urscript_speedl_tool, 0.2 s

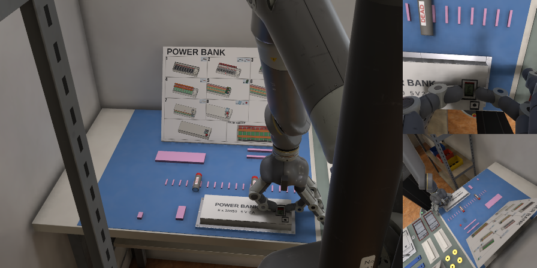R 158 825 839, -1 100 0, 99 1 -14, 18, tips 0 -22 158, 30 96 176, 0 19 160, -30 108 170. Base. Camera 860, -3 57 82, 100 5 0

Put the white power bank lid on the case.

speedl(in_tool([0.000, 0.000, 0.000, -0.02, -0.06, 0.00]), a=5)
rq_move(250)
set_thumb([0.000, -0.016, 0.012])
set_index([0.000, 0.000, 0.000])
set_middle([0.000, 0.031, 0.016])
set_ring([0.000, 0.000, 0.000])
set_base([0.000, 0.000, 0.00])
